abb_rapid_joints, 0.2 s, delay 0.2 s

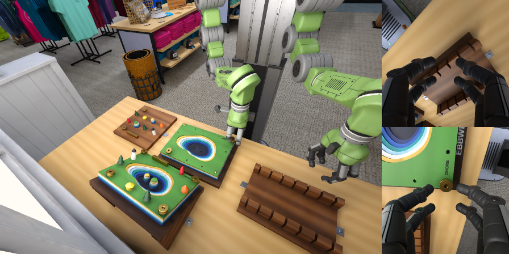R joints -41 5 40 71 113 156 -35, 422 97 89, 0 0 -100, -99 -14 0, 36, tips 18 -26 147, 18 26 147, -18 26 146, -18 -26 147. L joints 27 -16 82 47 121 147 -38, 455 385 131, 0 -1 -100, 66 75 -1, 31, tips 18 24 146, 18 -24 147, -18 -23 147, -18 24 147. Torso joints 754. Base. Camera 873 235 622, -55 -44 -71, -54 83 -10
T_ROB_R: MoveAbsJ [-40.8,4.8,40.0,71.5,112.7,156.4,-34.9], vmax, fine, tool0;
T_ROB_R: g_MoveTo 35.8;
T_ROB_R: Set_thumb [18.3,-25.8,147.0];
T_ROB_R: Set_index [18.4,26.0,147.0];
T_ROB_R: Set_middle [-18.4,25.9,146.2];
T_ROB_R: Set_ring [-18.4,-26.2,146.8];
T_ROB_L: MoveAbsJ [26.7,-16.2,81.8,46.6,120.8,147.2,-37.6], vmax, fine, tool0;
T_ROB_L: g_MoveTo 31.2;
T_ROB_L: Set_thumb [18.3,23.6,146.4];
T_ROB_L: Set_index [18.4,-23.7,146.8];
T_ROB_L: Set_middle [-18.4,-23.0,146.9];
T_ROB_L: Set_ring [-18.4,23.6,147.0];
Set_torso [753.9];
Set_base [0.0,0.0,0.0];

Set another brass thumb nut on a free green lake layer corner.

T_ROB_R: MoveAbsJ [-29.5,-1.1,45.6,73.7,106.3,163.4,-29.4], vmax, fine, tool0;
T_ROB_R: g_MoveTo 36.4;
T_ROB_R: Set_thumb [18.3,-25.9,146.9];
T_ROB_R: Set_index [18.4,25.9,147.0];
T_ROB_R: Set_middle [-18.4,26.0,146.1];
T_ROB_R: Set_ring [-18.4,-26.1,146.9];
T_ROB_L: MoveAbsJ [26.6,-16.2,81.8,46.6,120.7,147.2,-37.5], vmax, fine, tool0;
T_ROB_L: g_MoveTo 31.4;
T_ROB_L: Set_index [18.4,-23.8,146.8];
T_ROB_L: Set_middle [-18.4,-23.2,146.8];
T_ROB_L: Set_ring [-18.4,23.7,147.0];
Set_base [-0.1,-0.2,0.0];
